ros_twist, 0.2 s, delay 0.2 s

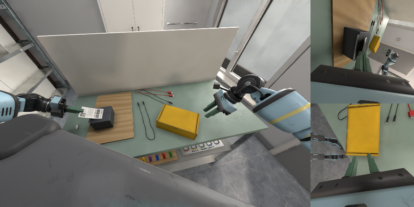R 528 -113 1008, -9 46 -88, 98 20 0, 30. L 335 546 979, 44 -74 -50, 26 -43 87, 0. Base. Camera 116 27 1424, 66 23 -71, 33 -94 0

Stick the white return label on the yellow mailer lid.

right_twist: {linear: {x: 0.000, y: 0.000, z: 0.000}, angular: {x: 0.00, y: 0.00, z: 0.00}}
right_gripper: {position: 0.030}
left_twist: {linear: {x: 0.074, y: -0.101, z: 0.098}, angular: {x: -0.01, y: -0.05, z: 0.23}}
left_gripper: {position: 0.000}
cmd_vel: {linear: {x: 0.000, y: 0.000}, angular: {z: 0.00}}
